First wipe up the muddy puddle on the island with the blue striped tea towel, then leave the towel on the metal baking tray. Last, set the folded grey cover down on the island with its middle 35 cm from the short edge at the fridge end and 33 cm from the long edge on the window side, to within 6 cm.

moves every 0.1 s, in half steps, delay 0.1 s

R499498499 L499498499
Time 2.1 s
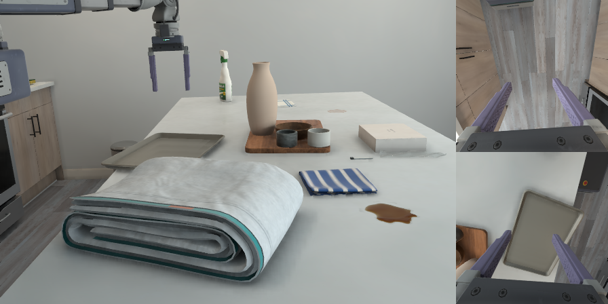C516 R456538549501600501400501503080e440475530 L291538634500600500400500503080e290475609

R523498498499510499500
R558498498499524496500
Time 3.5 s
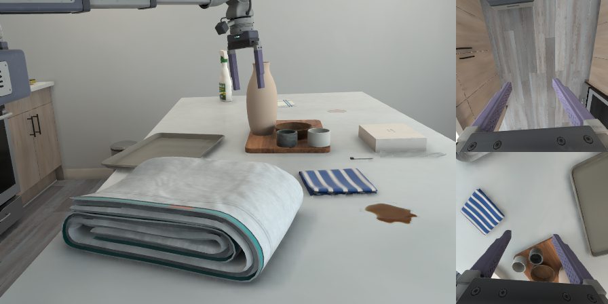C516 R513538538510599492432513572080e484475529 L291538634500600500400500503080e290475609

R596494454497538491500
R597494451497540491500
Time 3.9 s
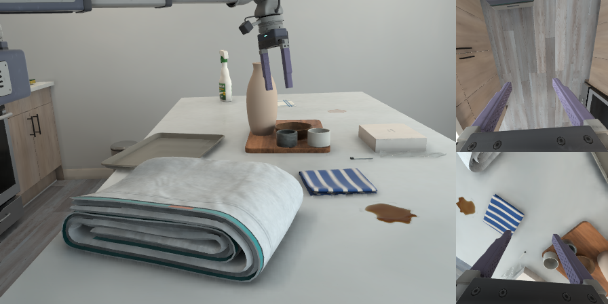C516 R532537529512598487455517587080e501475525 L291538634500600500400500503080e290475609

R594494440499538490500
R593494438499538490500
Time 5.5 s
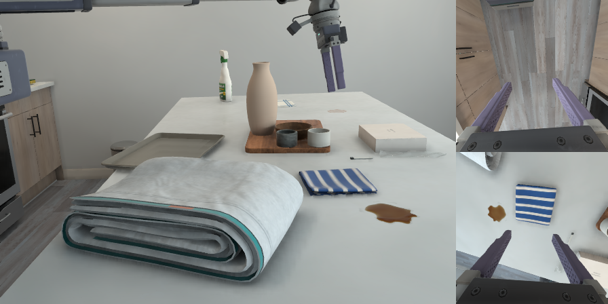C516 R562536508514597479497521598080e530475512 L291538634500600500400500503080e290475609

hold
hold
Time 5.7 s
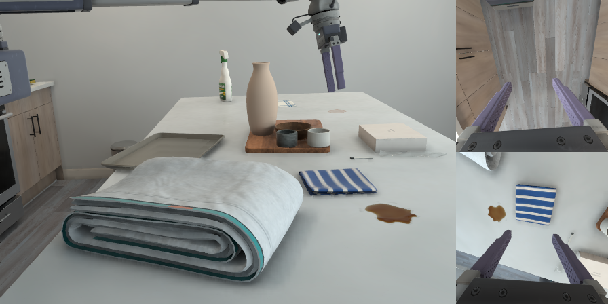C516 R562536508514597479497521598080e530475512 L291538634500600500400500503080e290475609

R492496512
R489496524
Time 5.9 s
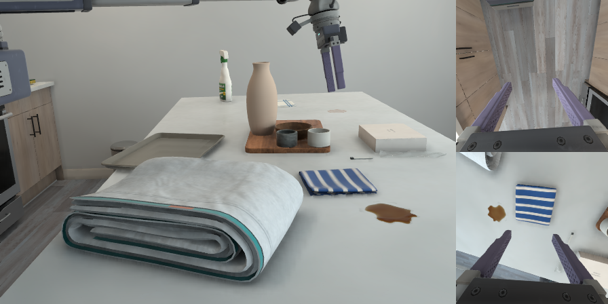C516 R562536508514597479497521598080e530475512 L291538634500600500400500503080e290475609

R489496521
hold
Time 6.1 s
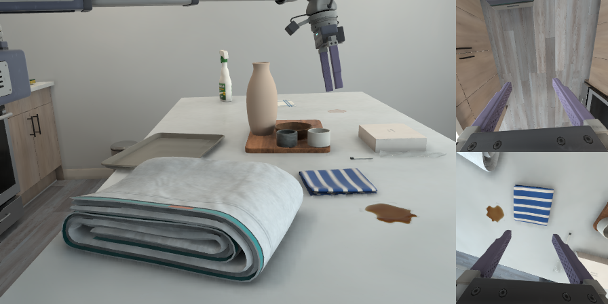C516 R561536511514597479497521598080e529475514 L291538634500600500400500503080e290475609

hold
hold
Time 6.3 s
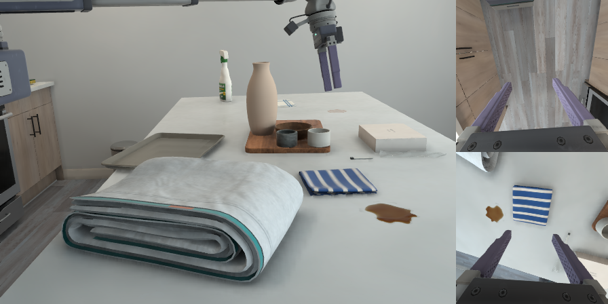C516 R561536512514597479497521598080e529475515 L291538634500600500400500503080e290475609

hold
hold
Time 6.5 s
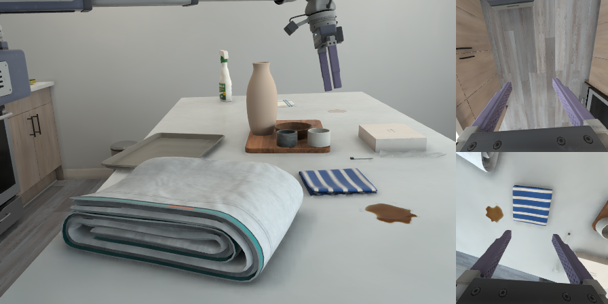C516 R561536512514597479497521598080e529475515 L291538634500600500400500503080e290475609

R499502499 L497504500
R499512499e500516500 L497514500e500516500
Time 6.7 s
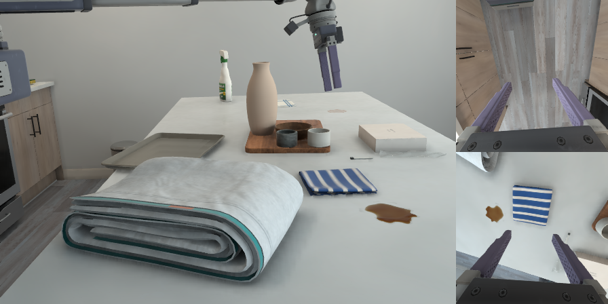C516 R561536512514597479497521598080e529475515 L291538634500600500400500503080e290475609

R499526499e500528500 L497528500e500528500
R497538500e500540500 L499540499e500540500
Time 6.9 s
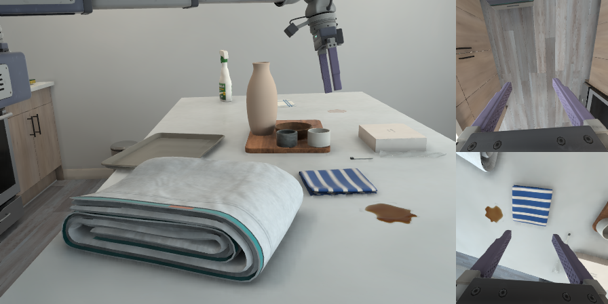C516 R561538512514597479497521598080e529476514 L291540634500600500400500503080e290476609

R497548500e501546499 L499550499e500546500
R497556500e502548496 L499558499e500548500
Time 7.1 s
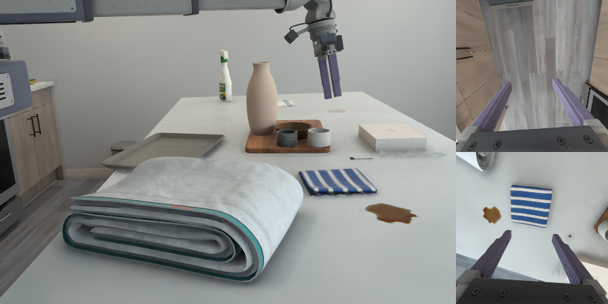C516 R561542512514597479497521598080e529480514 L291544634500600500400500503080e290480609

R499558499e503548494 L497560500e500548500
R499558499e502548496 L497562500e500548500
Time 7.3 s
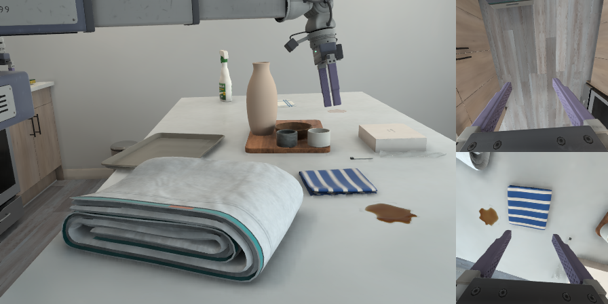C516 R561548512514597480497520598080e529485514 L291549634500600500400500503080e290485609

R497556500e501548499 L497560500e500548500
R497556500e500548500 L499560499e500548500
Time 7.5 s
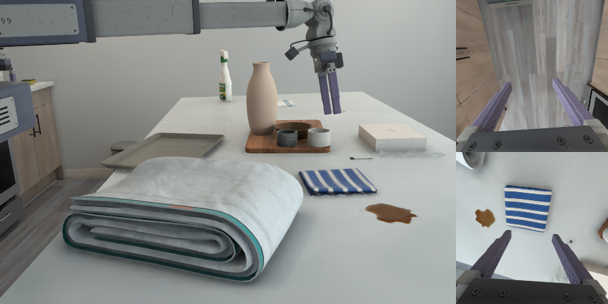C516 R561553512514597481497520598080e529490514 L291554634500600500400500503080e290490609

R497558500e500548500 L499562499e500548500
R499556499e501548499 L499560499e500548500
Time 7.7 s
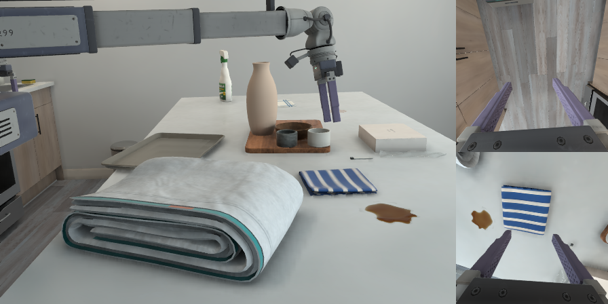C516 R561558512514597480497520598080e529495514 L291559634500600500400500503080e290495609

R499556499e500548500 L497558500e500548500
R499556499e501548499 L497560500e500548500
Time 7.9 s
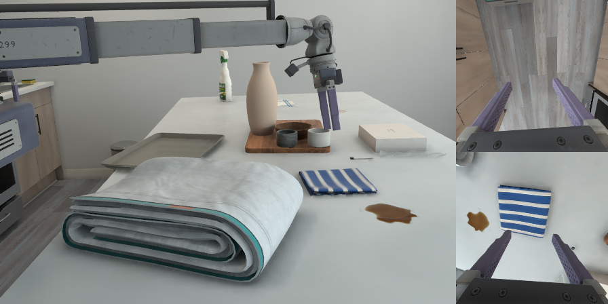C516 R561563512514597481497520598080e529500514 L291564634500600500400500503080e290500609

R497558500e501548499 L497562500e500548500
R497558500e499548499 L499560499e500548500
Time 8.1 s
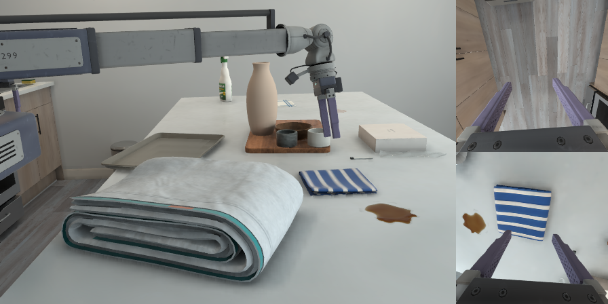C516 R561568512514597480497520598080e529505514 L291569634500600500400500503080e290505609

R497556500e500548500 L499560499e500548500
R499556499e500548500 L499560499e500548500
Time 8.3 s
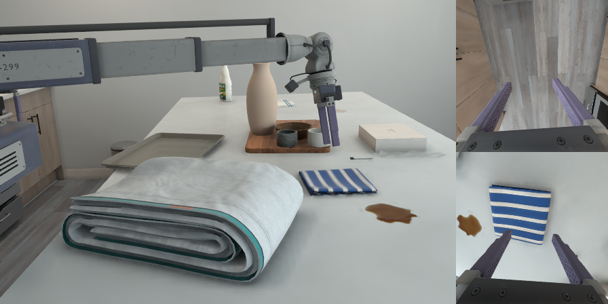C516 R561571512514597481497520598080e529510514 L291573634500600500400500503080e290510609

R499556499e500548500 L497560500e500548500
R497552500e499548501 L497554500e500548500
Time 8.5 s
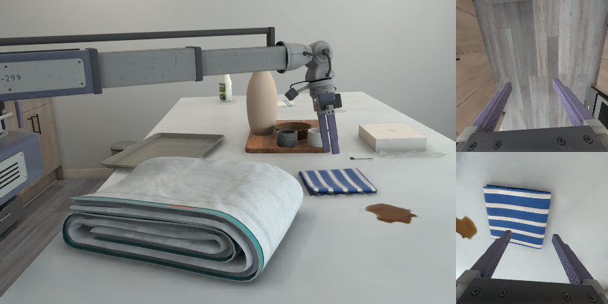C516 R561578512514597480497520598080e529515514 L291579634500600500400500503080e290515609

R497542500e496548504 L497546500e500548500
R497528500e497532503 L499532499e500532500
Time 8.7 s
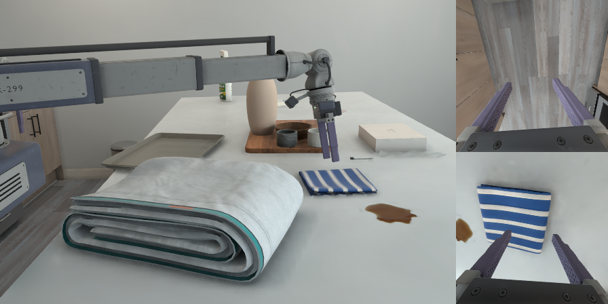C516 R561583512514597480497520598080e529520514 L291584634500600500400500503080e290520609

hold
hold
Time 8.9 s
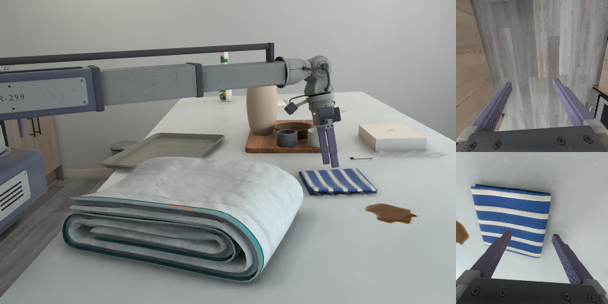C516 R561586512514597479497521598080e529524515 L291587634500600500400500503080e290524609

hold
R497500500 L497502500
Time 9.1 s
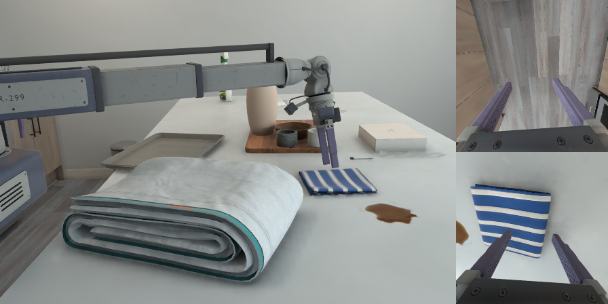C516 R561585512514597479497521598080e529524515 L291587634500600500400500503080e290524609

R499508499e500512500 L497510500e500512500
R499516499e500520500 L497518500e500520500
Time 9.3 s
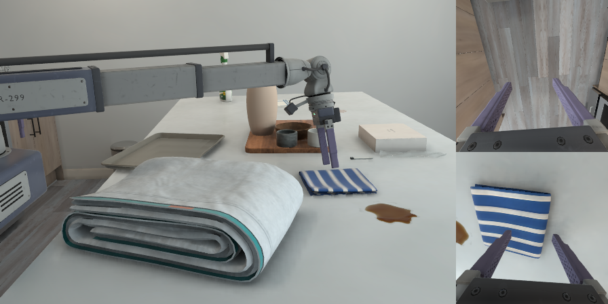C516 R561585512514597479497521598080e529525515 L291587634500600500400500503080e290525609

R499514499e500518500 L497516500e500518500
hold
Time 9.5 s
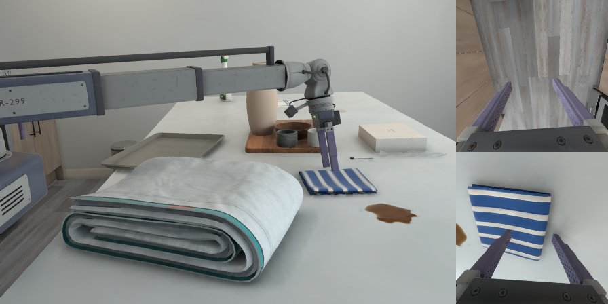C516 R561588512514597479497521598080e529526514 L291590634500600500400500503080e290526609

hold
R497496500 L499498499
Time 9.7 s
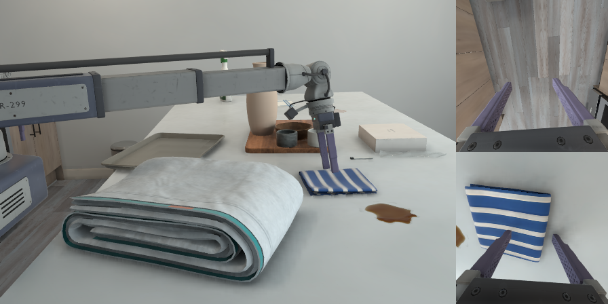C516 R561588512514597479497521598080e529528514 L291590634500600500400500503080e290528609

hold
hold
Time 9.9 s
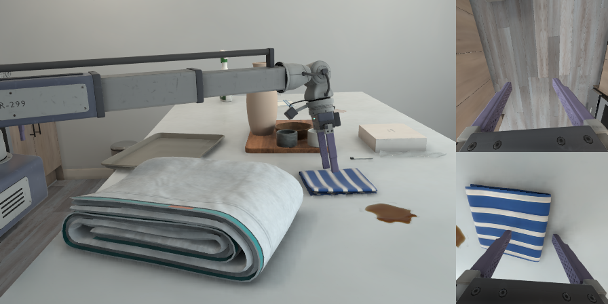C516 R561588512514597479497521598080e529527514 L291590634500600500400500503080e290527609

R499498487
R499496476
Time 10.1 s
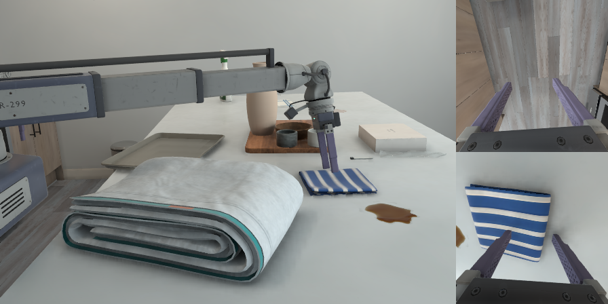C516 R561588512514597479497521598080e529527514 L291590634500600500400500503080e290527609

R498494474494500500500
R499488482487500498500
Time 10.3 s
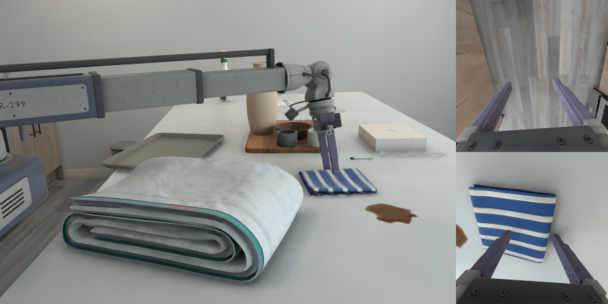C516 R561588509514597479497522598080e529528513 L291590634500600500400500503080e290528609

R498486489483500499500
R497486491483500499500
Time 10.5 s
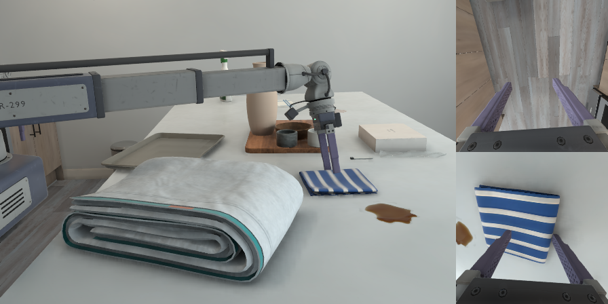C516 R561588507515595474497526596080e529528513 L291590634500600500400500503080e290528609

R499484493483500499500
R499484493485500498500
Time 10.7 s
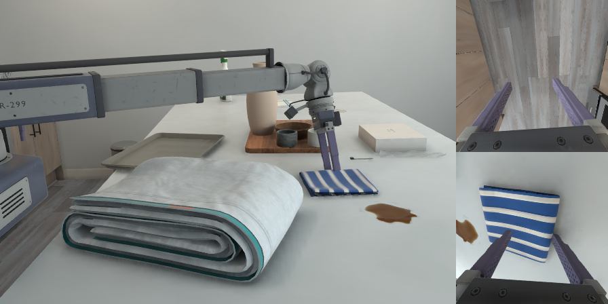C516 R561587507515594469497532595080e529528515 L291590634500600500400500503080e290528609

R497484494486500499500
R497484494486500499500
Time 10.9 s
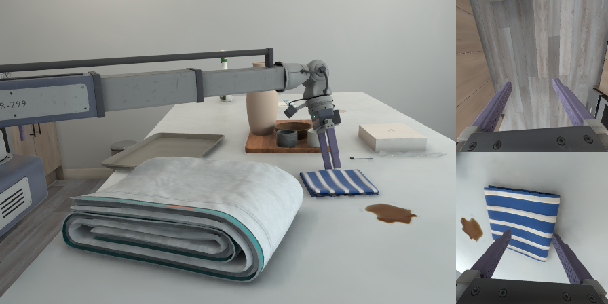C516 R561585506515592464497537593080e529528518 L291590634500600500400500503080e290528609

R499484496486500499500
R499482496486500499500
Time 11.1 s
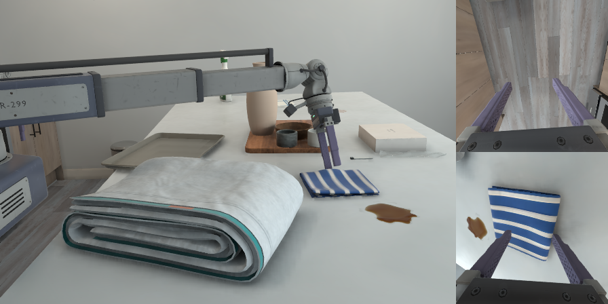C516 R561584506515590459497542591080e529528520 L291590634500600500400500503080e290528609

R497482494486500499500
R497482494486500499500
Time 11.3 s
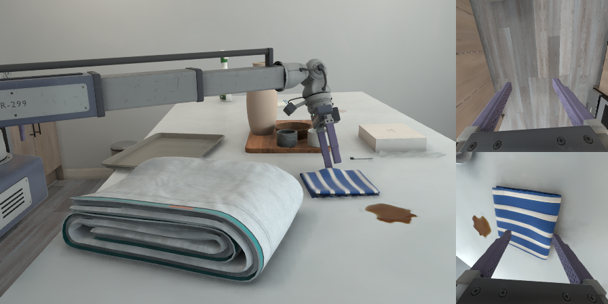C516 R561583505515588455498546589080e529528522 L291590634500600500400500503080e290528609

R499482493486500499500
R499480493486500499500
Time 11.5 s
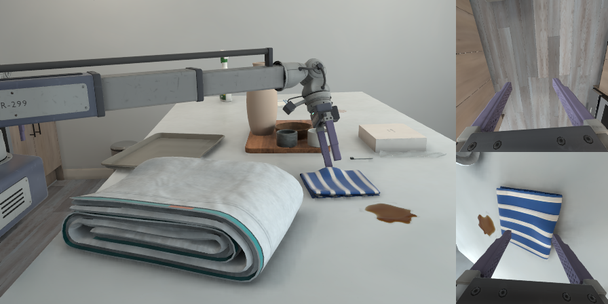C516 R561582505516586452498549587080e529528524 L291590634500600500400500503080e290528609

R499480493486500499500
R499478493486500499500
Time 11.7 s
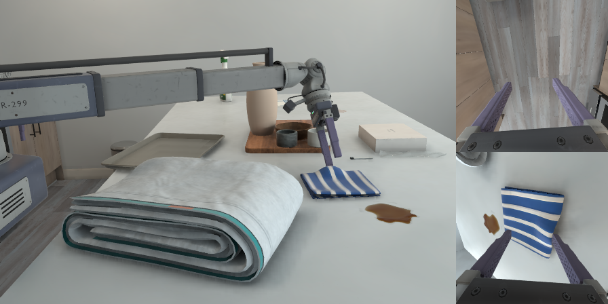C516 R561580504516583447498554584080e529528526 L291590634500600500400500503080e290528609

R497478491486500499500
R497478491486500499500
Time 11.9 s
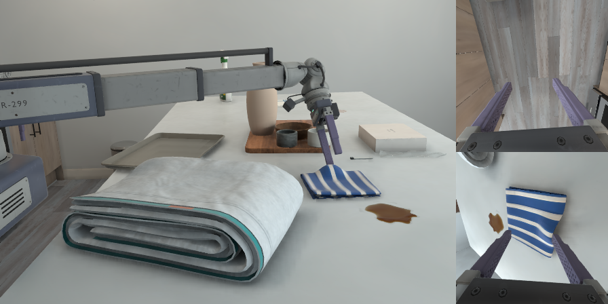C516 R561578503516580443498558581080e529528527 L291590634500600500400500503080e290528609

R498476489486500499500
R499476487486502499500
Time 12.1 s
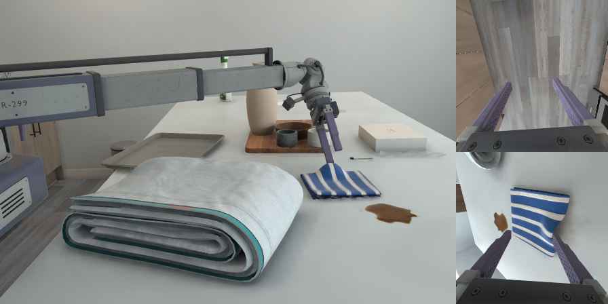C516 R561576503516578439498562578080e529528529 L291590634500600500400500503080e290528609

R499476484486500499500
R498476483486500499500
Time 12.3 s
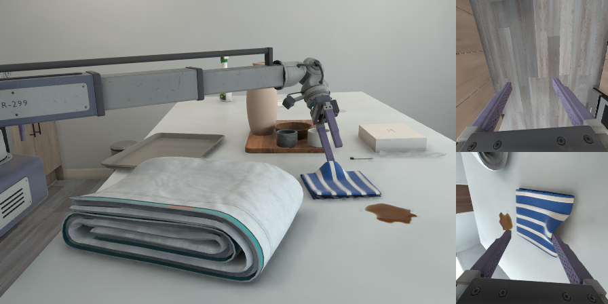C516 R561574501516574435498566575080e529528530 L291590634500600500400500503080e290528609

R498476483486500499500
R499476484486500499500
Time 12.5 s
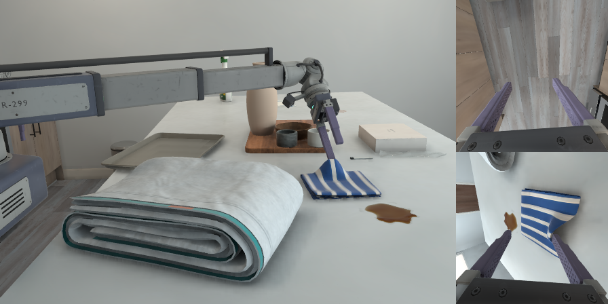C516 R561572500516571431498570572080e529528531 L291590634500600500400500503080e290528609

R499478484489500500500
R498480483489500500500
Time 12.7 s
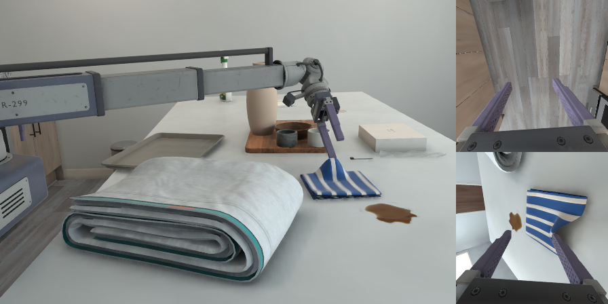C516 R561571498516568428498573569080e529528531 L291590634500600500400500503080e290528609

R498482480492500500500
R498484477492500500500
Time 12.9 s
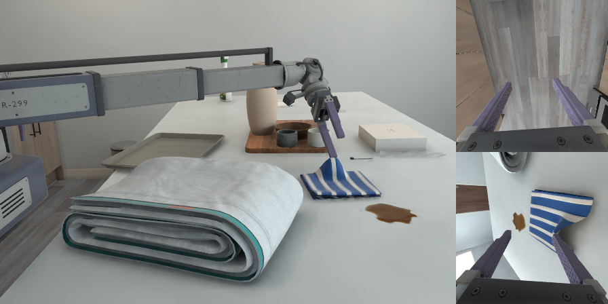C516 R561569497516565426498575566080e529528531 L291590634500600500400500503080e290528609

R498486477
R499490476
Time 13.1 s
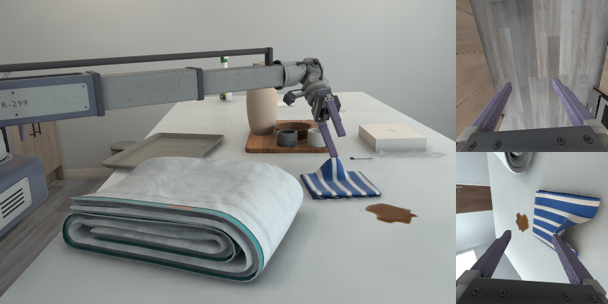C516 R561568494516564425498577564080e529528530 L291590634500600500400500503080e290528609

R500492467499500499500
R499496460500500500500
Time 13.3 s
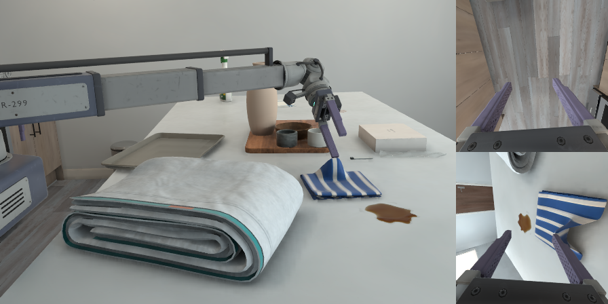C516 R561567492516563424498577564080e529528529 L291590634500600500400500503080e290528609

R500508467507500502500
R499520484514500501500
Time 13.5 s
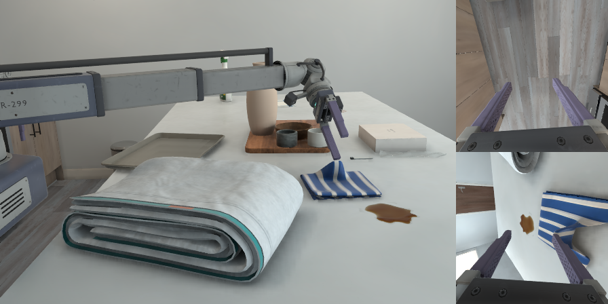C516 R561567488516563424498577564080e529528525 L291590634500600500400500503080e290528609

R497530500521500499500
R497538511527500500476
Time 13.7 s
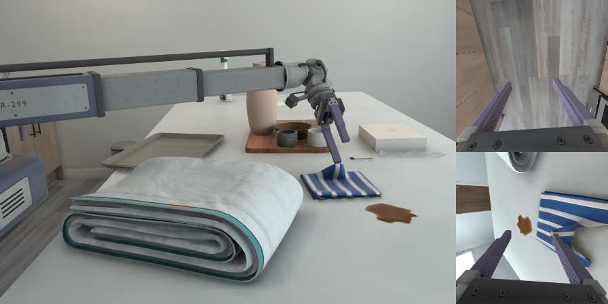C516 R561570487516567428498573568080e529528522 L291590634500600500400500503080e290528609

R498542518533500500500
R498544521535500500460
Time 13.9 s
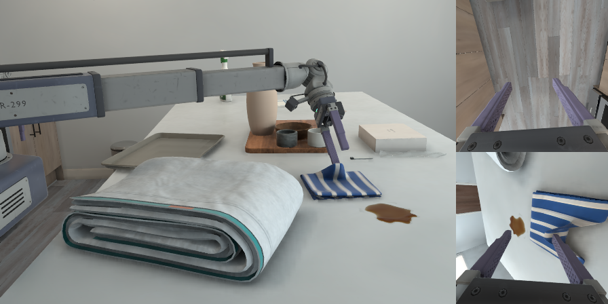C516 R561574489516574435498566575080e529528520 L291590634500600500400500503080e290528609

R498542524537500501460
R498536524535500503460
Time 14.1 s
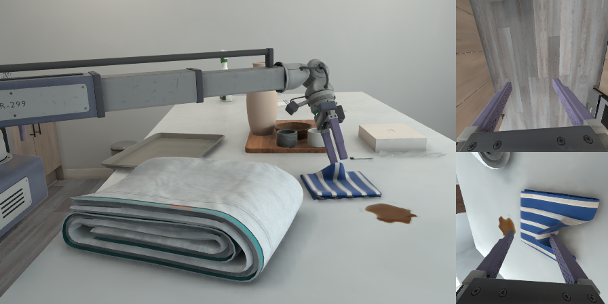C516 R561579491516581444498557582066e529528517 L291590634500600500400500503080e290528609

R498528527531500501460
R498520530524500499460
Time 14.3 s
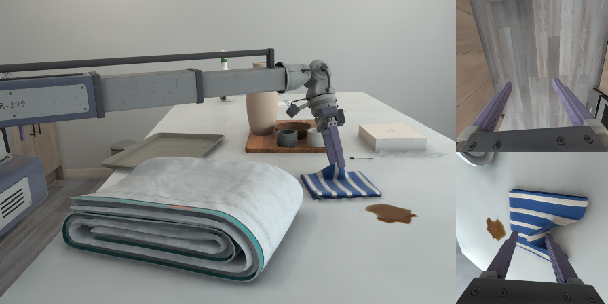C516 R561583493515587454498547588048e529528513 L291590634500600500400500503080e290528609

R498510527516500499460
R498504521508500500466
